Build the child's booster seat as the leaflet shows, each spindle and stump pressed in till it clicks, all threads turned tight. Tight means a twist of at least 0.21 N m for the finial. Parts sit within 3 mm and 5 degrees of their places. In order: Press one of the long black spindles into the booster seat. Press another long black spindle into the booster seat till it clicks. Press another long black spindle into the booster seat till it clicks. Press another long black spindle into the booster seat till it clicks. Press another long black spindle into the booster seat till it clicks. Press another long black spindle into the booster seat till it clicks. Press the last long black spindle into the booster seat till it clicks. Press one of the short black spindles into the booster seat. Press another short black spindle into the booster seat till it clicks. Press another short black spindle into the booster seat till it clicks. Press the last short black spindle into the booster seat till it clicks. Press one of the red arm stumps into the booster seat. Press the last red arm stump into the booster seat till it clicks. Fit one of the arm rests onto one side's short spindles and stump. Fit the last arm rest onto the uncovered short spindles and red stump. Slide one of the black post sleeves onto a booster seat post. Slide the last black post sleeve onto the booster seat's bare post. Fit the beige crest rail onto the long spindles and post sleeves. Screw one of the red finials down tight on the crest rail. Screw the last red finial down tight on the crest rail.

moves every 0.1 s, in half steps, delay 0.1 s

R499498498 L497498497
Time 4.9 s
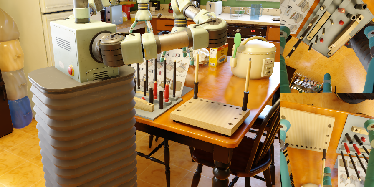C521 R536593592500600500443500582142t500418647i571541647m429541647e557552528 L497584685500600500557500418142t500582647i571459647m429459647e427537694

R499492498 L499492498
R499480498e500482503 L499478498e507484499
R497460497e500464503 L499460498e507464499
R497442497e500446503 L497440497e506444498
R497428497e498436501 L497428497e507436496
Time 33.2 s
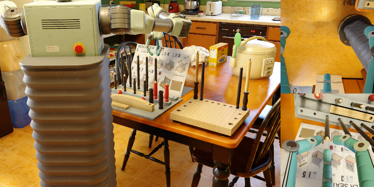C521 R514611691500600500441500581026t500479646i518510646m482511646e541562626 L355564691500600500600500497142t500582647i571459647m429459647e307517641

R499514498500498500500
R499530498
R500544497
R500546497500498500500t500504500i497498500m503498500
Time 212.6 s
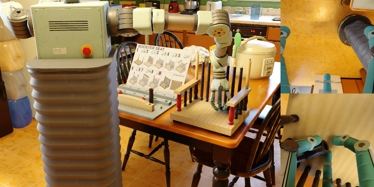C521 R589658597506598483426515566027t500478646i517510645m481512646e570550561 L364564685500600500600500497142t500582647i571459647m429459647e315518635

R478408492m502497499
R492406496i500500501m501497499e494480450
R502410499
R506420500t500502500i501501501
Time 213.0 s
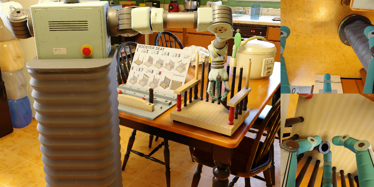C521 R587644596506598483426516566027t500479646i517510645m480512647e569544552 L364564685500600500600500497142t500582647i571459647m429459647e315518635

R506430500m501498499
R502444499t500501499i501501500
R499456498t500501499i501501500
R497472497i501501500
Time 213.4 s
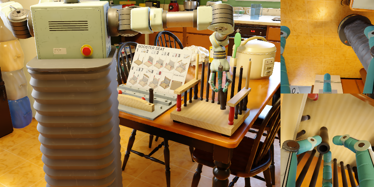C521 R588632597506598483426515566028t500478646i518511646m480512646e568541546 L364564685500600500600500497142t500582647i571459647m429459647e316518635

hold
R499492498t500503499i498499499m503497498
R499496498
Rm503497499
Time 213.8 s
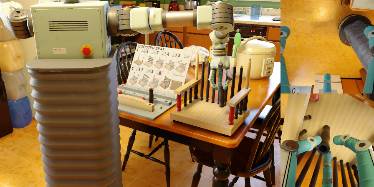C521 R588630597506598483426515566028t500478646i518511645m480512646e568541545 L364564685500600500600500497142t500582647i571459647m429459647e316518635

hold
Rt500503499i499499500
Re502492512
Re502482514
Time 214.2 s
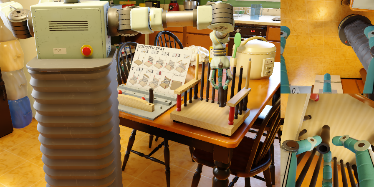C521 R588630597505598483426515566027t500479646i516510645m480512646e568541545 L364564685500600500600500497142t500582647i571459647m429459647e316518635

Ri501500500e502476521
Rt500502499m502497499e501472520
Rt500501500i502501501m501498500e501472523
Re501474523
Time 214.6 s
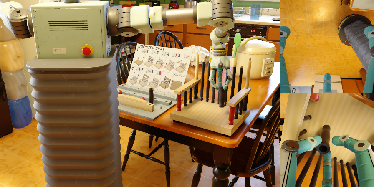C521 R588630597506598483426516566027t500479646i517510645m480512646e568536548 L364564685500600500600500497142t500582647i571459647m429459647e316518635

Rm502497499e501474526
Rm502498499e500476521
Ri501501500m501498499e499476524
Rm501499499e499476524
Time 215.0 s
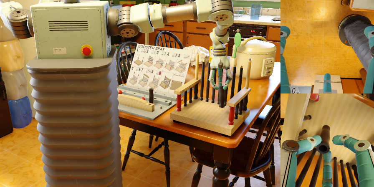C521 R588630597505598483426516566028t500478647i518510646m480512647e568532551 L364564685500600500600500497142t500582647i571459647m429459647e316518635

Re499476527
Re498474525
R497492500m501499500e498474528
R495476507502502499500e495470522
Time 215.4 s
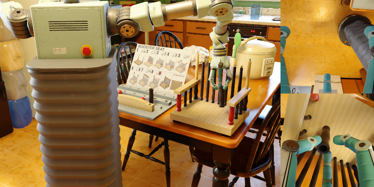C521 R588630597506598483426516566029t500478647i519511646m480512646e567527555 L364564685500600500600500497142t500582647i571459647m429459647e316518635

R489454517503506500500m501498499e493466514
R481426537504510499500e491466505
R471404553506514500500m501498499
R466394568507516499500
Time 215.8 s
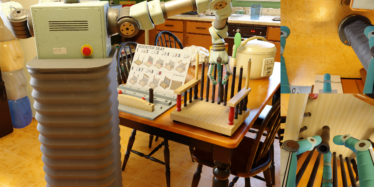C521 R586623601505599484429515569029t500478647i519511646m479512646e566522556 L364564685500600500600500497142t500582647i571459647m429459647e316518635

R463388573507516499500i499500500m502498499
R461390578507516499500t500502499i499499500m503498499
R462390579508516501500
R462392579508516501500
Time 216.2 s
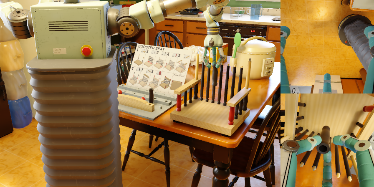C521 R580605613505599488436512575028t500479647i518511646m480512646e564517557 L364564685500600500600500497142t500582647i571459647m429459647e316518635

R460394580508518501500m501498500
R459394582507516499500
R459394582507518499500
R459396584509516498500t500501500i501501500
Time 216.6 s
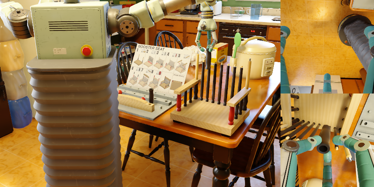C521 R574588627504600491443509582028t500479646i518510646m479513647e564514562 L364564685500600500600500497142t500582647i571459647m429459647e316518635

R459398584509516498500
R460408580509514498500
R463422571507512499500
R471456553504510499500
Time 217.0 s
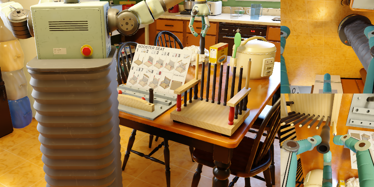C521 R568572641504600495451507587029t500478647i519511646m480512647e560507572 L364564685500600500600500497142t500582647i571459647m429459647e316518635

R480486532504506499500m501499500
R489504515t500501500
hold
hold
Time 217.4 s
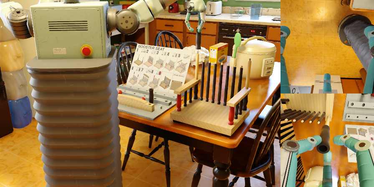C521 R565570647505600497454505589029t500478647i519511646m479513647e558503578 L364564686500600500600500497142t500582647i571459647m429459647e316518635

hold
R497496497
hold
hold
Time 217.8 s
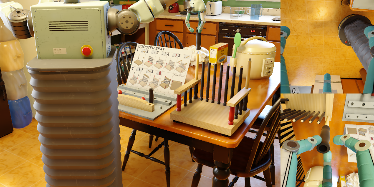C521 R565570647505600497454505589029t500478647i519511646m479513647e558504578 L364564685500600500600500497142t500582647i571459647m429459647e315518635

hold
R497496497
hold
hold
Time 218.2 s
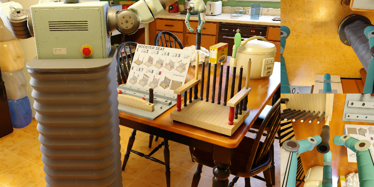C521 R565570648505600497454505589029t500478647i519511646m479513647e558504579 L364564685500600500600500497142t500582647i571459647m429459647e315518635

R496498495
R498502494501500502500
R499506493503500503500
R500508494
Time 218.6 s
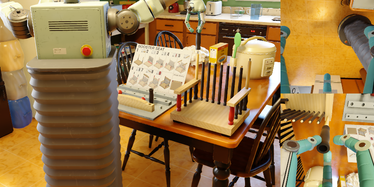C521 R565570647504600497454504589029t500478647i519511646m479513647e558504578 L364564685500600500600500497142t500582647i571459647m429459647e316518635

R499508496
R497508497
R497508497
R497510497
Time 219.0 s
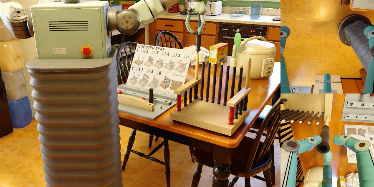C521 R565572647503600498454503589029t500478647i519511646m479513647e559506578 L364564685500600500600500497142t500582647i571459647m429459647e316518635

R497510497
R497512497
R497512497
R497512497
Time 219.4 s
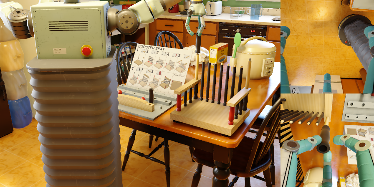C521 R565574647503600498454503589029t500478647i519511646m479513647e559507578 L364564685500600500600500497142t500582647i571459647m429459647e316518635

R497512497
R497510497
R497506497
hold
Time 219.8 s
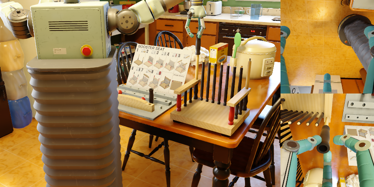C521 R565577647503600498454503589029t500478647i519511646m479513647e560508578 L364564685500600500600500497142t500582647i571459647m429459647e316518635

hold
hold
R497516497
R497536497
R499558496
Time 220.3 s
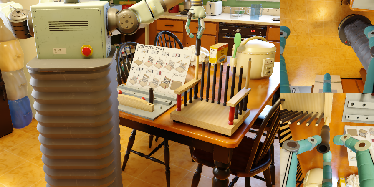C521 R565578647503600498454503589029t500478647i519511646m479513647e561509578 L364564685500600500600500497142t500582647i571459647m429459647e316518635

R499566496e516542510
R499570496e517548511
R497570497e514544514
R497570497
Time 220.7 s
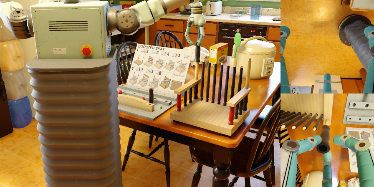C521 R565588647503600498454503589029t500478647i519511646m479513647e563515579 L364564685500600500600500497142t500582647i571459647m429459647e316518635

R497570497
R496570495
R496568495
R497560497
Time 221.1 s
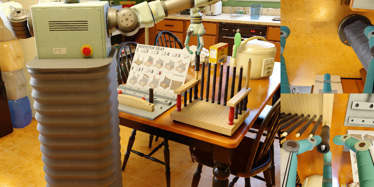C521 R565600647503600498454503589029t500478647i519511646m479513647e565521580 L364564685500600500600500497142t500582647i571459647m429459647e315518635

R497548497
R497536497
R497524497
R499514496
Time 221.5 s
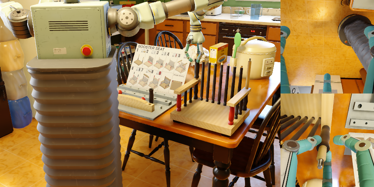C521 R565610647503600498454503589029t500478647i519511646m479513647e566525582 L364564685500600500600500497142t500582647i571459647m429459647e315518635

hold
hold
hold
R497494497
R497490497t500500499m500499500
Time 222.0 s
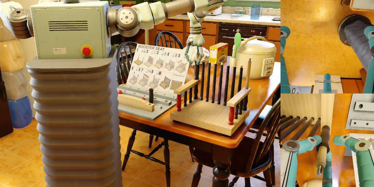C521 R565612647503600498454503589029t500478647i519511646m479513647e566526582 L364564685500600500600500497142t500582647i571459647m429459647e315518635

Rt500499500i501500500m499500500
R497490497t500498500i502501500m498501500
R497492497t500496500i503502500m497502500
R497488497t500495500i504503500m496503500
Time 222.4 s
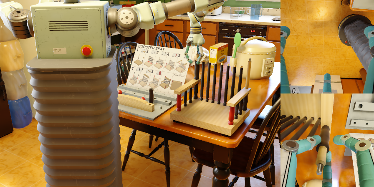C521 R565612647503600498454503589031t500477647i520511646m478513647e566526582 L364564685500600500600500497142t500582647i571459647m429459647e315518635

R497470497t500495500m498501500
R499444496t500498500
R499412496i501500501
R498392494
